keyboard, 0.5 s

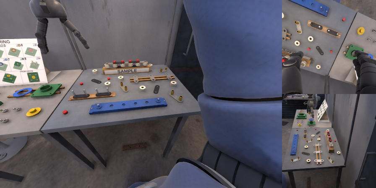R -375 120 513, 0 100 0, -90 0 -43, 152, tips 0 -92 177, 15 90 178, -15 90 178. Base. Camera 384, 0 64 77, 100 0 0

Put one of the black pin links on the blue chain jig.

> w1 B 19 104 -14.5
